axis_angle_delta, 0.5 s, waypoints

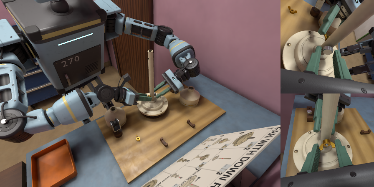R 491 112 107, 35 81 -47, 93 -23 30, 32. L 504 166 107, -37 -82 -45, -91 22 34, 26. Base. Camera 854 -230 575, -58 48 -66, 69 72 -7

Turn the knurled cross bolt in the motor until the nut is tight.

right position: 0.1 0.0 -0.1; rotation: 0.21 0.98 0.02 11.5; gripper: 0.0
left position: 0.0 0.0 0.0; rotation: -0.22 -0.98 -0.02 20.4; gripper: 1.4
base: 0.0 0.0 0.0
